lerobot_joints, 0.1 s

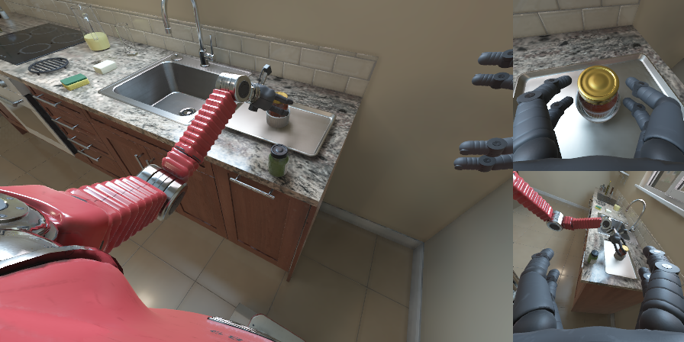R joints 49 42 -19 116 -72 73 -138, 457 -101 352, 12 93 -34, 93 1 36, 126, tips 18 -74 147, 18 74 147, -18 74 147, -18 -74 147. L joints 37 22 -8 81 35 -59 79, 745 308 92, 80 -21 -56, -26 -97 -1, 78, tips 19 47 146, 18 -47 146, -18 -49 147, -18 49 147. Torso joints 508. Camera 90 37 520, 58 32 -75, 48 -88 0
{"right_j1.pos": 49.3, "right_j2.pos": 42.3, "right_j3.pos": -19.2, "right_j4.pos": 115.8, "right_j5.pos": -71.8, "right_j6.pos": 72.9, "right_j7.pos": -138.0, "right_grip.pos": 100, "right_thumb_x.pos": 18.4, "right_thumb_y.pos": -73.8, "right_thumb_z.pos": 146.7, "right_index_x.pos": 18.4, "right_index_y.pos": 73.6, "right_index_z.pos": 146.7, "right_middle_x.pos": -18.4, "right_middle_y.pos": 73.6, "right_middle_z.pos": 146.7, "right_ring_x.pos": -18.4, "right_ring_y.pos": -73.6, "right_ring_z.pos": 146.7, "left_j1.pos": 37.3, "left_j2.pos": 21.9, "left_j3.pos": -8.4, "left_j4.pos": 81.0, "left_j5.pos": 34.5, "left_j6.pos": -58.6, "left_j7.pos": 79.1, "left_grip.pos": 62, "left_thumb_x.pos": 18.5, "left_thumb_y.pos": 47.2, "left_thumb_z.pos": 146.1, "left_index_x.pos": 18.4, "left_index_y.pos": -47.3, "left_index_z.pos": 146.4, "left_middle_x.pos": -18.4, "left_middle_y.pos": -48.7, "left_middle_z.pos": 146.7, "left_ring_x.pos": -18.4, "left_ring_y.pos": 48.7, "left_ring_z.pos": 146.9, "t1.pos": 507.6}

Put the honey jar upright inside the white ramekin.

{"right_j1.pos": 49.3, "right_j2.pos": 42.3, "right_j3.pos": -19.2, "right_j4.pos": 115.8, "right_j5.pos": -71.8, "right_j6.pos": 72.9, "right_j7.pos": -137.9, "right_grip.pos": 100, "right_thumb_x.pos": 18.4, "right_thumb_y.pos": -73.8, "right_thumb_z.pos": 146.7, "right_index_x.pos": 18.4, "right_index_y.pos": 73.6, "right_index_z.pos": 146.7, "right_middle_x.pos": -18.4, "right_middle_y.pos": 73.6, "right_middle_z.pos": 146.7, "right_ring_x.pos": -18.4, "right_ring_y.pos": -73.6, "right_ring_z.pos": 146.7, "left_j1.pos": 35.3, "left_j2.pos": 23.3, "left_j3.pos": -7.2, "left_j4.pos": 85.9, "left_j5.pos": 34.9, "left_j6.pos": -61.4, "left_j7.pos": 80.5, "left_grip.pos": 63, "left_thumb_x.pos": 18.5, "left_thumb_y.pos": 47.8, "left_thumb_z.pos": 146.1, "left_index_x.pos": 18.4, "left_index_y.pos": -48.5, "left_index_z.pos": 146.4, "left_middle_x.pos": -18.4, "left_middle_y.pos": -48.5, "left_middle_z.pos": 146.8, "left_ring_x.pos": -18.4, "left_ring_y.pos": 47.7, "left_ring_z.pos": 146.9, "t1.pos": 507.6}
